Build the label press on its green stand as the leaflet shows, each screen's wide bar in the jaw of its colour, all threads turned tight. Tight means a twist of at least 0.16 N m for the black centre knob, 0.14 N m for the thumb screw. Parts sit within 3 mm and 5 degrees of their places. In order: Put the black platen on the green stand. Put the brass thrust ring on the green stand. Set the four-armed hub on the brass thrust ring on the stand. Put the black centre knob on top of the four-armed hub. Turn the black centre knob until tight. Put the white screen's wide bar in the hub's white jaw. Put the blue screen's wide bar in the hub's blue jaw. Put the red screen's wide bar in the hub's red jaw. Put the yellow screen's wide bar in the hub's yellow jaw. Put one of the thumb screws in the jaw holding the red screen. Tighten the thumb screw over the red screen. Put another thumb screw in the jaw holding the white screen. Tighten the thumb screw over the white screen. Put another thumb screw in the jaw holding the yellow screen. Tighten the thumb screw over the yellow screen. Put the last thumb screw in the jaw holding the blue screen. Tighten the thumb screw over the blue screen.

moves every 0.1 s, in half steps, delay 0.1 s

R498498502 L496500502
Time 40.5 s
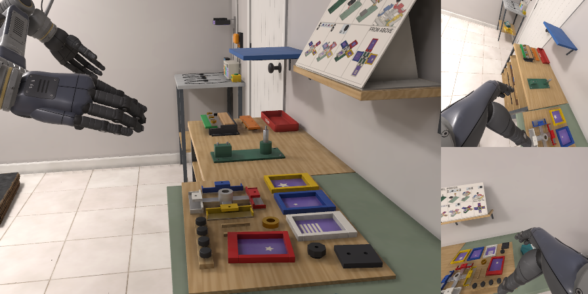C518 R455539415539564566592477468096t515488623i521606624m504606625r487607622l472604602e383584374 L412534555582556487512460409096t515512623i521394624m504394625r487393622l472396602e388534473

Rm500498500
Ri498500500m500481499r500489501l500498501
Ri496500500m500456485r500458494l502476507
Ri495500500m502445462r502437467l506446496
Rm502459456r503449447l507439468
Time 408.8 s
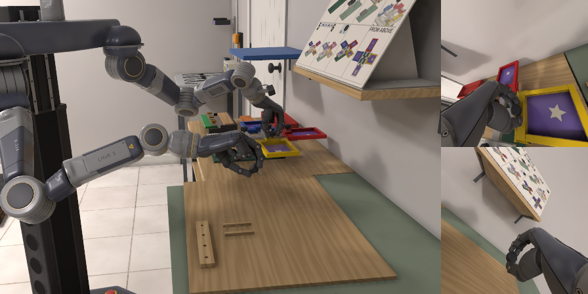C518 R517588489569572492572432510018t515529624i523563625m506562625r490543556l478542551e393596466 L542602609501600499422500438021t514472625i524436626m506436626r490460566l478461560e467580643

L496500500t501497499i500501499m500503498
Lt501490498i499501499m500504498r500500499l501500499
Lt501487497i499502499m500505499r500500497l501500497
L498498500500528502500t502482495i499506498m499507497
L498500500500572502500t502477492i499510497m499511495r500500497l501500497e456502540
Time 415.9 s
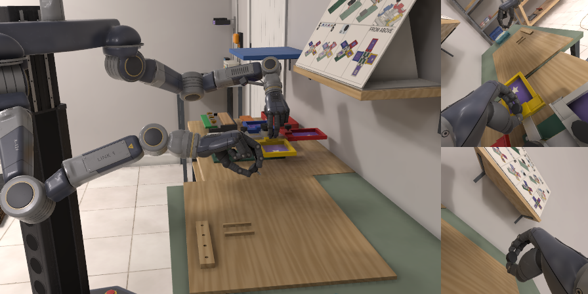C518 R516588489569572492572432510018t515529624i524562625m507561625r490543556l478542551e393596466 L542602609500600499497501600011t507465622i524436626m506442624r490457556l478458551e472566647

L496498502502506500500t514481493i498517494m500511495
L495496507502502500500t514487496
Lm499511495
Lt512486495i496516495m498512495
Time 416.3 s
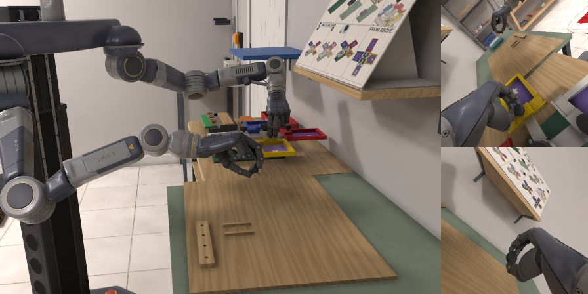C518 R517588489569572492572432510018t515529624i524562625m507561625r490543556l478542551e392596466 L542602608500600499504501600000t505453618i525439625m507445623r490457556l478458551e473565647

L495500507t512485494m498513494
Li496517494m499514494
Lt511485494i497518494m499515493
Lt511484494
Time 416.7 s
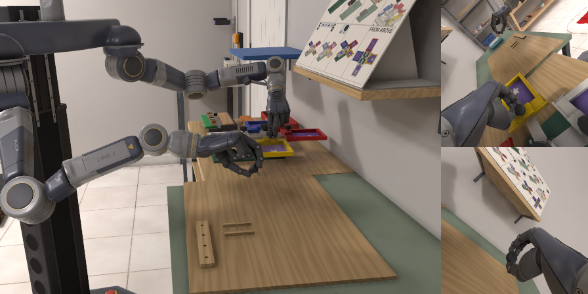C518 R516588489569572492572432510018t515529624i524562625m507561625r490543556l478542551e393596466 L542602607500600499504501600000t507452618i524440626m509445625r490457556l478458551e473565647

Lt511484493i496518493
Lt511483493i495519493m495516492
L495502511500498500500t510484493
L495502511500484500500t510486495i497518494m495515493
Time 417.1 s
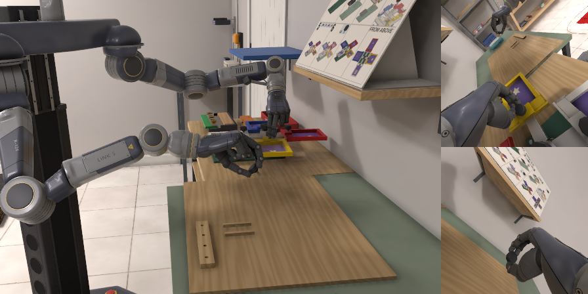C518 R516588489569572492572432510018t515529624i524562625m507561625r490543556l478542551e393596466 L542602607500600499503501600000t507452619i524440626m510445626r490457556l478458551e473565647

L495502511502464500500t510487495i497517494m495514493e472514521
L495502511502454500500t510488496e463516527
L495502513502452500500t510489496i496515494m502514493
L497502510500466500500t510491497i496514495
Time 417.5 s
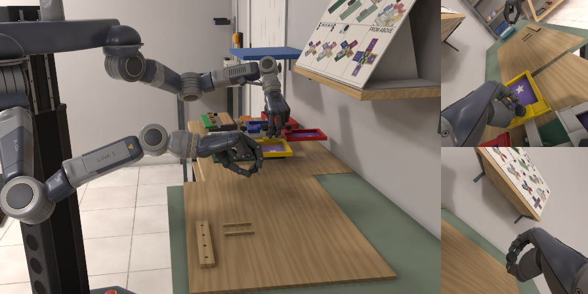C518 R516588489569572492572432510018t515529624i524562625m507561625r490543556l478542551e392596466 L542602608500600499475501597000t506451619i526442626m502445626r490457556l478458551e466569651

Lm503514493
hold
hold
hold
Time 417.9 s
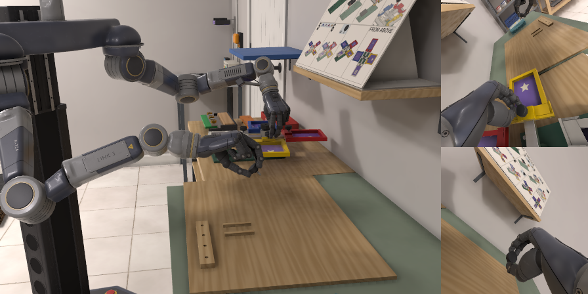C518 R517588489569572492572432510018t515529624i524562625m507561625r490543556l478542551e393596466 L542602608500600499469501595000t512451620i525444626m506445627r490457556l478458551e465570652

Lt505492497m499514493
hold
hold
hold
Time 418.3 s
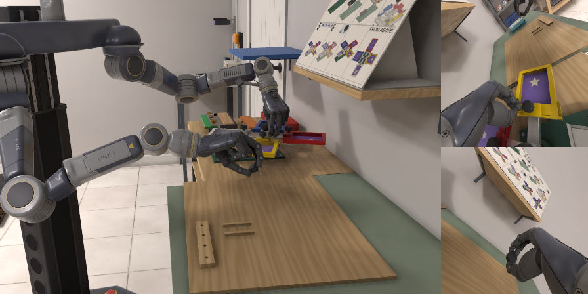C518 R517588490569572492572432511018t515529624i524562625m507561625r490543556l478542551e393596466 L542602609500600499468501595000t512451620i523451623m507445627r490457556l478458551e465570652

hold
Lt504499499i500498500m498507495r500501502l500501501
Lt504514503i501487502m500494498r500502506l501503503
Lt503525504i502480502m500484499r500503507l501502507
